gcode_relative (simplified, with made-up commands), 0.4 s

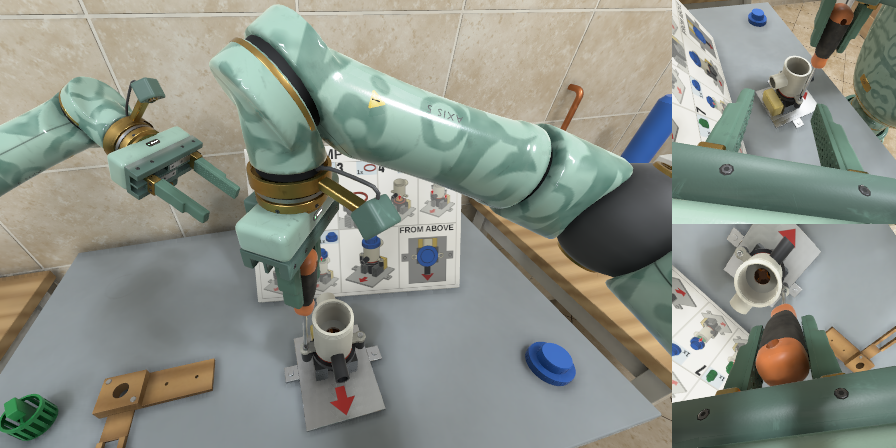R 400 78 229, 0 0 -100, -97 25 0, 33. L 503 224 262, -23 -85 -46, -97 26 0, 54. Base. Head 8 39. Camera 193 11 488, 77 10 -63, 13 -99 0

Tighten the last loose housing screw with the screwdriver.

T1 G91 G1 X8.1 Y3.7 Z27.6 A1.6 B-4.7 C18.8 S23.3
T2 G91 G1 X0.0 Y0.1 Z0.0
